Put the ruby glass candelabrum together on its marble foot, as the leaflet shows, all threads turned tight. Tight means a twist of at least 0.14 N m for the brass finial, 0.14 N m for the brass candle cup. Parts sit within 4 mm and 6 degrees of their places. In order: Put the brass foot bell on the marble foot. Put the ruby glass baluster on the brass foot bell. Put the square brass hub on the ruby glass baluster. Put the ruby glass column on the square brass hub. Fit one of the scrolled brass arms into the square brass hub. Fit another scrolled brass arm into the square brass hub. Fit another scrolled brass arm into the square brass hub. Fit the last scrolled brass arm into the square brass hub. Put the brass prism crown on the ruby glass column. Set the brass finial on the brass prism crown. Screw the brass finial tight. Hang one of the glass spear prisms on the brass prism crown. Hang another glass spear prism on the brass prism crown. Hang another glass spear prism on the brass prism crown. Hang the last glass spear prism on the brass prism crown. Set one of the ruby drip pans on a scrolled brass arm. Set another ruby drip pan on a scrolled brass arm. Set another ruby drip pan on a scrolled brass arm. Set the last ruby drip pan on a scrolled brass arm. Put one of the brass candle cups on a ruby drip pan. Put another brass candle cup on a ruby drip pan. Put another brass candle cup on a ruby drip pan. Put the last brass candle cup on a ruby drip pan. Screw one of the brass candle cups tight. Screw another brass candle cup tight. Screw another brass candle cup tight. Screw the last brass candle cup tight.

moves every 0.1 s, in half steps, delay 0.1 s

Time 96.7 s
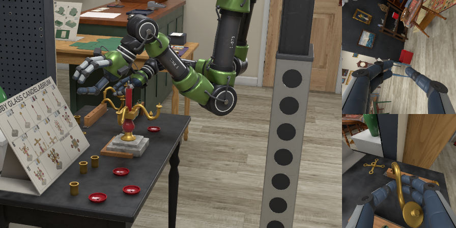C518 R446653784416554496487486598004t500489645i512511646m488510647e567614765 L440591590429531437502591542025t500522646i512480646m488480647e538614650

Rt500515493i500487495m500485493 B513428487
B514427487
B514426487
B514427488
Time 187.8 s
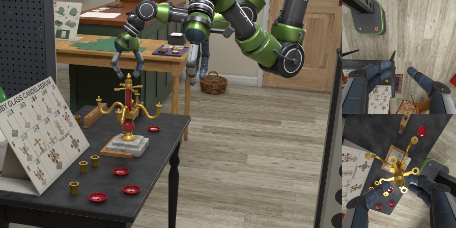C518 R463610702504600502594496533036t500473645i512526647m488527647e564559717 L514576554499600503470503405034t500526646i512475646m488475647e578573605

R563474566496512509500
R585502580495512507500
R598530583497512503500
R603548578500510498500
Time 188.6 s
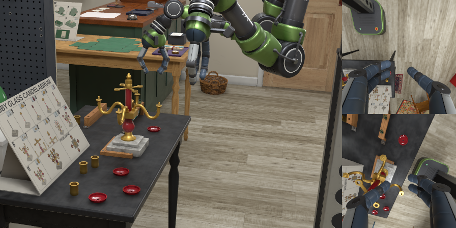C518 R490616724501600499598500522036t500473645i512526646m488527647e594572724 L514576554499600503470503405034t500526646i512475646m488475647e578573605

R606566563501510494500
R607566561501510494500
R607566559501510496500
R606568557501510496500
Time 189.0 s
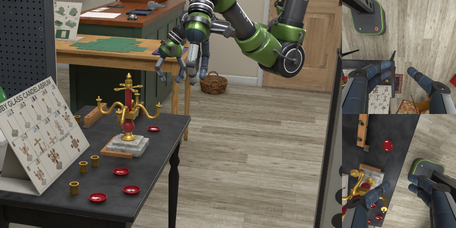C518 R507627734504600499599496516036t500473645i512526646m488527647e609575724 L514576554499600503470503405034t500526646i512475646m488475647e578573604

R606568555503510495500
R607570553503510495500
R605568553503510495500
R601564550503510495500
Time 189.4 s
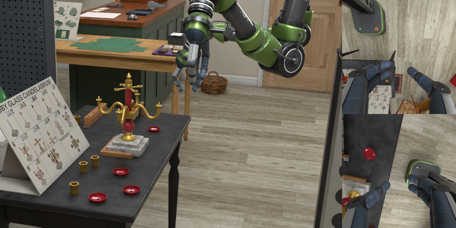C518 R524638743506600500599494511036t500473645i512526646m488527647e623575721 L514576554499600503470503405034t500526646i512475646m488475647e578573604

R587556543503508495500
R569544534501506496500
R546528523502504498500
hold
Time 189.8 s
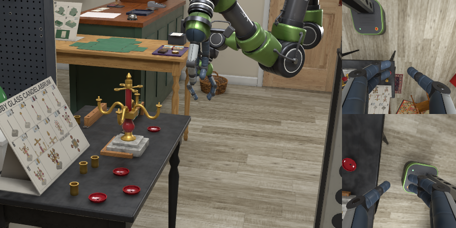C518 R538647750508600500599492506036t500473645i512526646m488527647e629574717 L514576554499600503470503405034t500526646i512475646m488475647e578573604

hold
hold
hold
hold
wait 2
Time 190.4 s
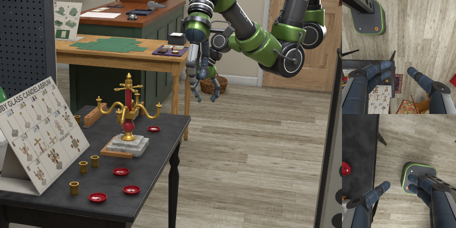C518 R540648751509600501599491505036t500473645i512526646m488527647e629574717 L514576554499600503470503405034t500526646i512475646m488475647e578573604

R500500500
hold
hold
R502500502
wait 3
B504500500
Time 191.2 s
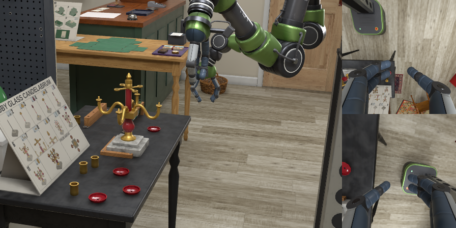C518 R540649751509600501599491505036t500473645i512526646m488527647e629574717 L514576554499600503470503405034t500526646i512475646m488475647e578573604

B512500500
B523500500
B532499500
B540499499
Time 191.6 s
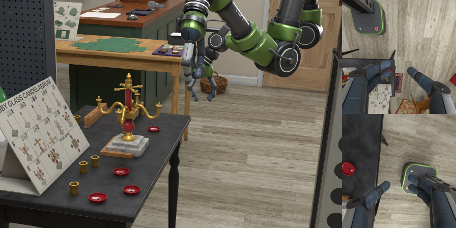C518 R533648753508600501599492505036t500473645i512526646m488527647e621574719 L508575556499600503470503405034t500526646i512475646m488475647e570573606

B546499499
B552499499
B556499499
B560499499
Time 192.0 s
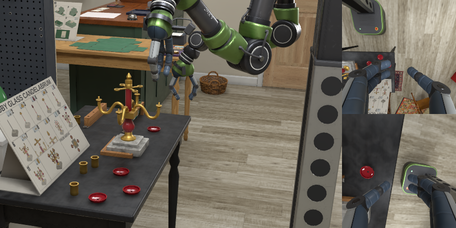C518 R512649758509600501599491505036t500473645i512526646m488527647e601574724 L486576561499600503470503405034t500526646i512475646m488475647e549573611

B561499499
B561499499
B560499499
B558499500
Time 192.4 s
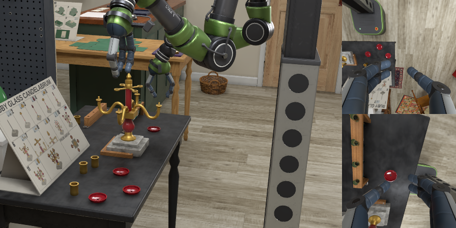C518 R487649764509600501599491505036t500473645i512526646m488527647e577574729 L461576567499600503470503405034t500526646i512475646m488475647e525573617

B553499500
B547499499
B540499499
B532499499
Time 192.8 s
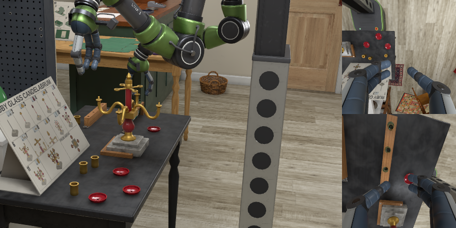C518 R468649769509600501599491505036t500473645i512526646m488527647e558574734 L441576572500600503470503405034t500526646i512475646m488475647e505573622

B523500500
B514500500
hold
hold
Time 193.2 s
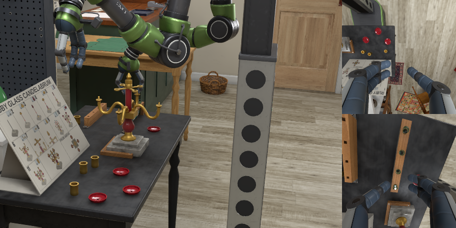C518 R461649771509600501599491505036t500473645i512526646m488527647e552574735 L435576574500600503470503405034t500526646i512475646m488475647e499573623

hold
hold
hold
hold
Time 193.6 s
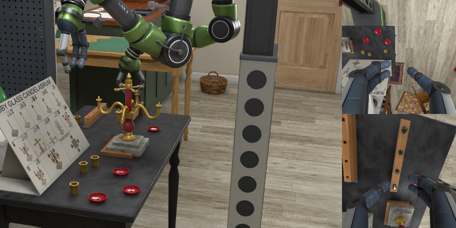C518 R462648770509600501599491505036t500473645i512526646m488527647e551574736 L436575574499600503470503405034t500526646i512475646m488475647e499573623

hold
hold
hold
hold
